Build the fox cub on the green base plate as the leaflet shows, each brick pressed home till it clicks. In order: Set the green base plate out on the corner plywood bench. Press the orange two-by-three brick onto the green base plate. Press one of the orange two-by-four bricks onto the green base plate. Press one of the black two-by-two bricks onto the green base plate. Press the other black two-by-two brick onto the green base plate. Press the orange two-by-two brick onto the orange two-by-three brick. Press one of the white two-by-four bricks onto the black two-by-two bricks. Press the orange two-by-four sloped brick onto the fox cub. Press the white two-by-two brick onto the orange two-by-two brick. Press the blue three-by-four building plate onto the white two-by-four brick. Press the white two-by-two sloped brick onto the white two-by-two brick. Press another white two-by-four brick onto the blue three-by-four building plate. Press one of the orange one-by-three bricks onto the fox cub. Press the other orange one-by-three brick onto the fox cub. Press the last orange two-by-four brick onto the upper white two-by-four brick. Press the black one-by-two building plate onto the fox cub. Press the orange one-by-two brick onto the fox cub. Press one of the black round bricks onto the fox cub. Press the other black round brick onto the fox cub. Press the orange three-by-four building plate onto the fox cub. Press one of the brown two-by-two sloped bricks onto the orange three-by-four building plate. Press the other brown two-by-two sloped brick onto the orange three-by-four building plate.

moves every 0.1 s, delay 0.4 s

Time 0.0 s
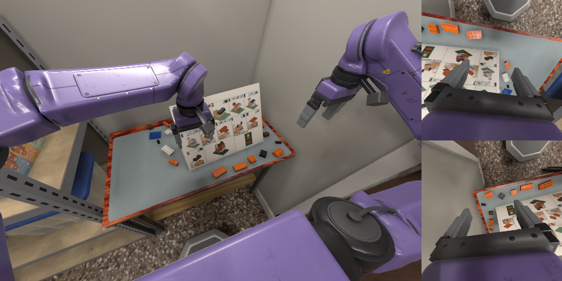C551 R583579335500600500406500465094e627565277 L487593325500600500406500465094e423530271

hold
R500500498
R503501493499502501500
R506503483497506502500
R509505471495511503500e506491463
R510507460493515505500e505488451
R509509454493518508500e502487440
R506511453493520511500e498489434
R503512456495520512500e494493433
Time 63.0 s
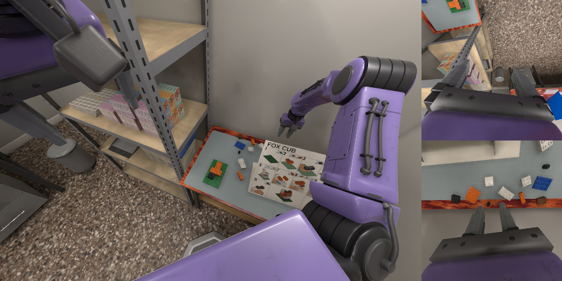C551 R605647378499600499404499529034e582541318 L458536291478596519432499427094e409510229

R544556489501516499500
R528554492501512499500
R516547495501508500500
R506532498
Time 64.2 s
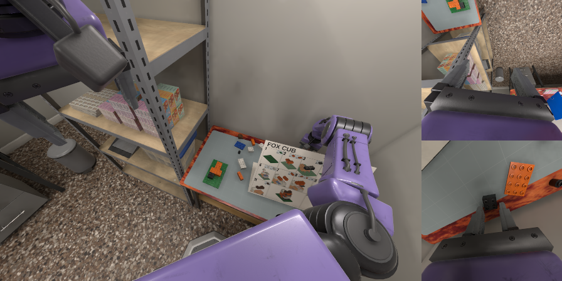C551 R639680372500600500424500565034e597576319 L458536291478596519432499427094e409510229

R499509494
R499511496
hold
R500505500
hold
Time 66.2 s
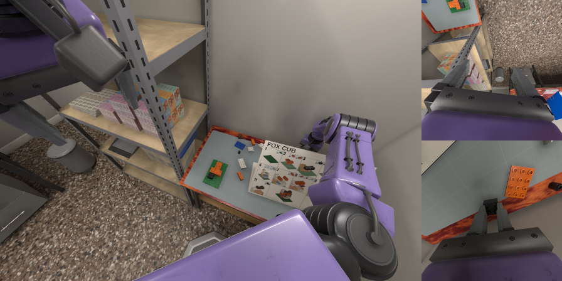C551 R637675371500600500422500562025e597569318 L458536291478596519432499427094e409510229

R435455506499476500500
R429462505499475500500
R426469502499474500500
R423474499499472500500
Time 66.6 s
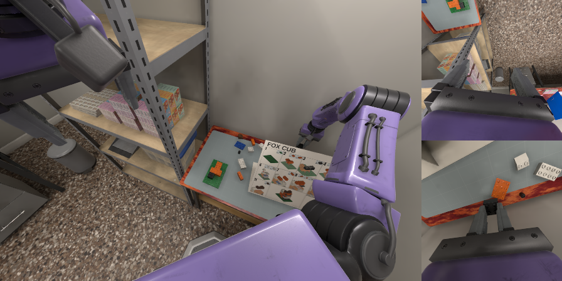C551 R623655373500600501410500545025e590547317 L458536291478596519432499427094e409510229

R421479495499471500500
R420484491500470500500
R420489487500470501500
R421494483500470501500
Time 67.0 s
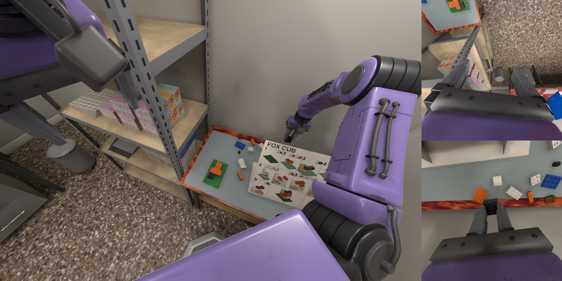C551 R596643374500600500401500512025e579533315 L458536291478596519432499427094e409510229

R422497479499470501500
R424502473499470500500
R425505470500470500500
R427510465500470500500
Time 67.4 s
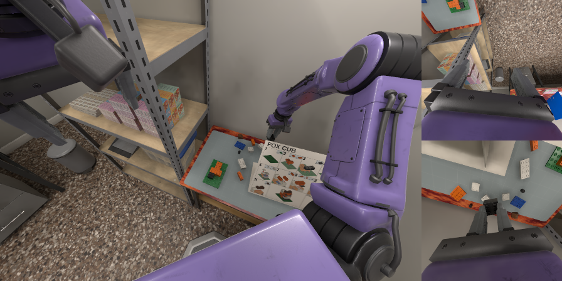C551 R570639370500600500403500478025e568525311 L458536291478596519432499427094e409510229

R430514462500471501500
R433520459499472501500
R437525458499474501500
R441531457499475501500
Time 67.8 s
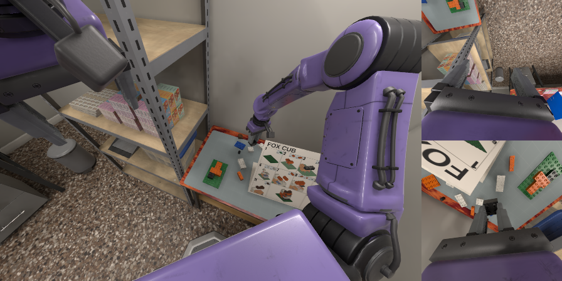C551 R548641361501600500414501449025e557521308 L458536291478596519432499427094e409510229

R445537457500477500500
R450546460500479501500
R457553464500481501500
R468556473500484501500
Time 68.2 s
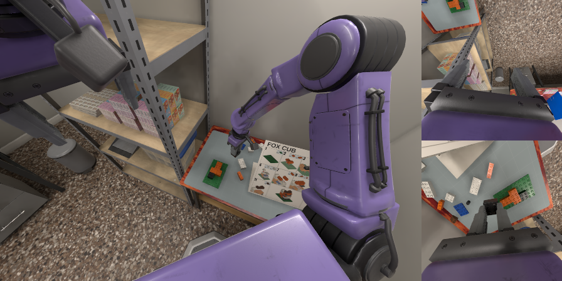C551 R526648347500600500434500425025e546522308 L458536291478596519432499427094e409510229

R479555482500487501500
R490549490500492500500
R496539496500495500500
R499524499
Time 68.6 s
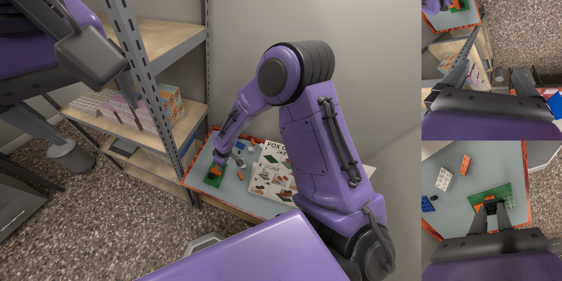C551 R511665335500600500453500412025e531531311 L458536291478596519432499427094e409510229

R500512500
hold
hold
hold
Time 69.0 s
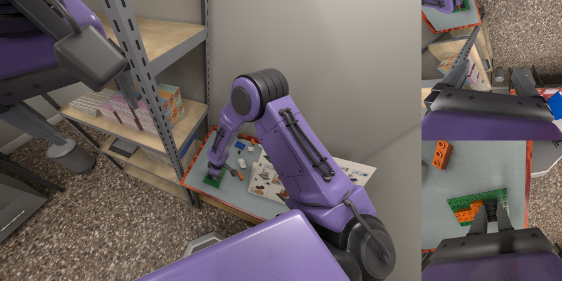C551 R508679332500600500460500408025e524543315 L458536291478596519432499427094e409510229

hold
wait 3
R499500503
R498502505
R498503505
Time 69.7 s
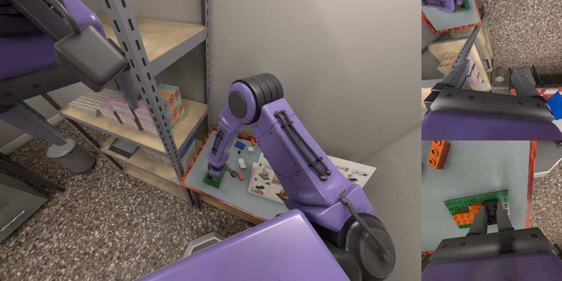C551 R508680332500600500460500408025e523544315 L458536291478596519432499427094e409510229

R499503503
R500504501
R500504500
R500504500
hold
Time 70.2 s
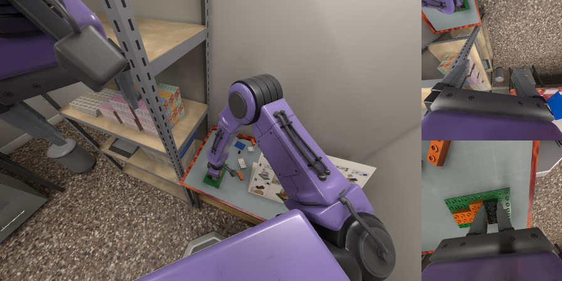C551 R508681333500600500460500408025e523545316 L458536291478596519432499427094e409510229

hold
hold
R500501500
R500500500500500500510
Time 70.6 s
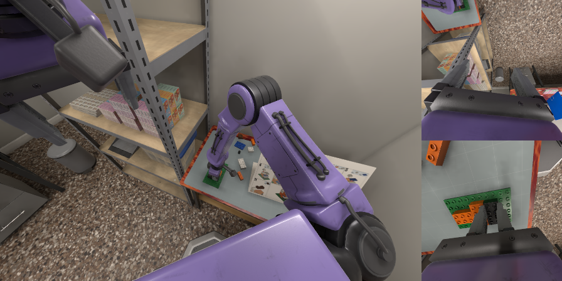C551 R508681334500600500460500408025e523546316 L458536291478596519432499427094e409510229

R500500500500500500506
hold
hold
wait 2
R500496499
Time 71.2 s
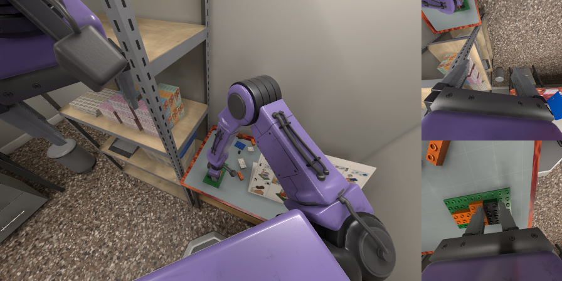C551 R508681334500600500460500408030e523545316 L458536291478596519432499427094e409510229

R500493499
R500493500
R501496500
hold
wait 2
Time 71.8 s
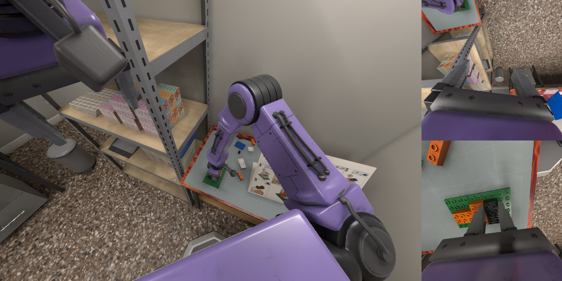C551 R508680333500600500460500408031e523544315 L458536291478596519432499427094e409510229

R500500500500500501481
hold
R500500500
R500500500500500500500
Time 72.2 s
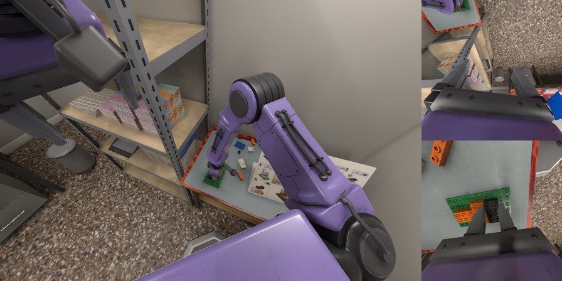C551 R508679333500600500460500408031e524544315 L458536291478596519432499427094e409510229

R500502500
R500505500
R500508500
R500511500
R500510500
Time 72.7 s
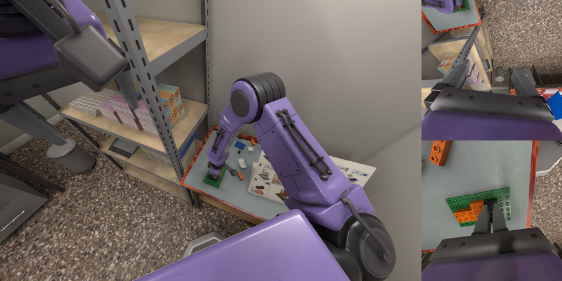C551 R508679333500600500460500408012e524544316 L458536291478596519432499427094e409510229

R500510500
hold
hold
R500502500
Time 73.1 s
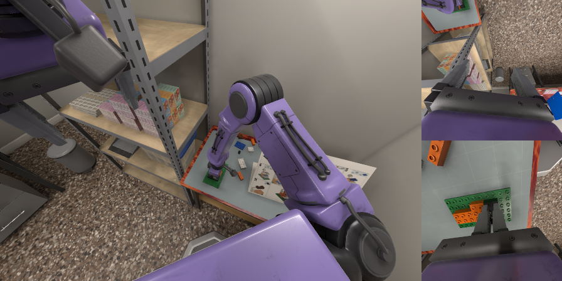C551 R508681334500600500460500408012e523546317 L458536291478595520432499427094e409510230

R500497500
R500496499
hold
R500497499
hold
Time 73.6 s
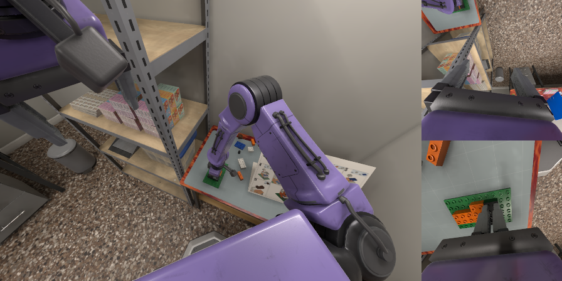C551 R508681334500600500460500408012e524546317 L458536291478596519432499427094e409510229

hold
hold
R515495492500504499529
R531490483500508499500
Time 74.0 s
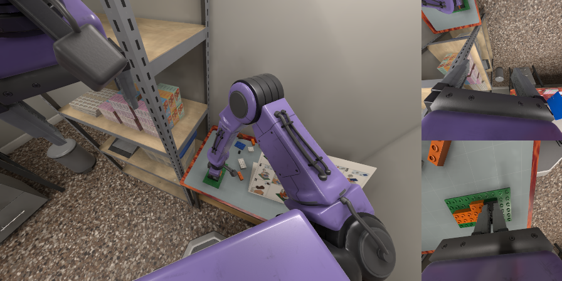C551 R508680334500600500460500408012e524545316 L458536291478596519432499427094e409510229

R550485473499514498500
R562483467498518497500
R570484463497523497500
R573485462497527496500
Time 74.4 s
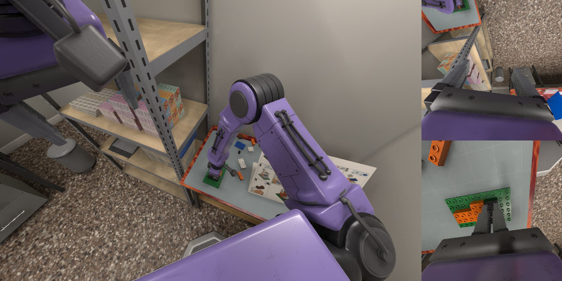C551 R512679331500600500457500410041e525542315 L458536291478596519432499427094e409510229

R574487461496530496500
R574488461495532496500
R574490460494534496500
R574492459494535496500
